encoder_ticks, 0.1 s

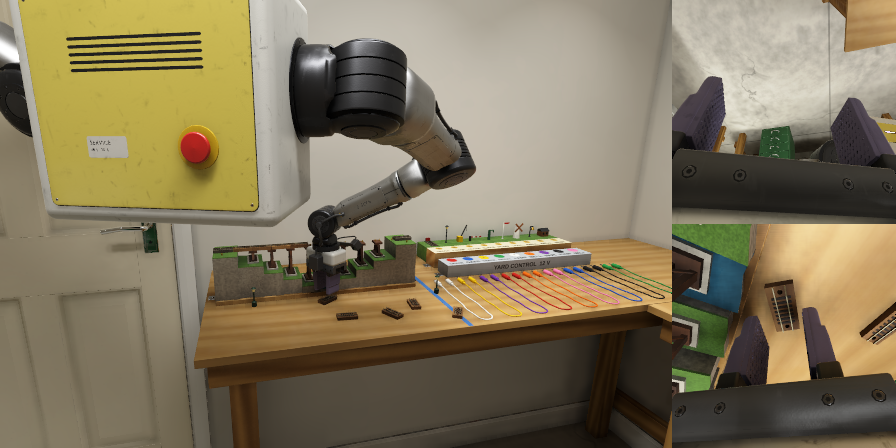R joints 73 26 -113 97 -111 62 -68, 453 -102 43, 0 0 -100, -54 -84 0, 32. L joints 16 125 11 116 133 -98 28, 302 409 602, 0 0 -100, 0 -100 0, 94. Torso joints 652. Base. Camera -502 -285 444, 96 16 -24, 16 -99 0
2880,2347,757,3152,781,2758,1274,32,2231,3469,2175,3369,3566,934,2363,94,652,0,0,2048

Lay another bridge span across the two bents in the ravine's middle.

2857,2338,751,3122,768,2740,1266,32,2230,3469,2175,3369,3566,934,2363,94,652,0,0,2048
